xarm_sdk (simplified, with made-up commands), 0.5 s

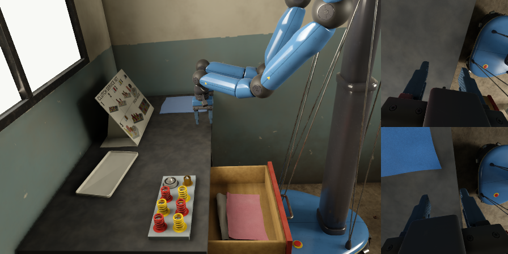R 518 -292 860, 0 0 -100, -100 0 0, 56. L 521 -108 862, 0 0 -100, -100 0 0, 56. Base. Camera 418 1203 1545, 12 -87 -48, -99 -8 -9
right.set_servo_cartesian([518.2, -291.6, 859.9, 179.8, 0.3, -90.0])
right.set_gripper_position(507)
left.set_servo_cartesian([520.6, -108.1, 861.9, 179.9, 0.3, -90.0])
left.set_gripper_position(510)
base.move(0.0, 0.0, 0.0)

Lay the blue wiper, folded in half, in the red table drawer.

right.set_servo_cartesian([517.5, -288.8, 861.4, 179.8, 0.0, -90.0])
right.set_gripper_position(511)
left.set_servo_cartesian([519.8, -105.3, 862.7, 179.9, 0.0, -90.0])
base.move(19.3, -37.3, 0.0)
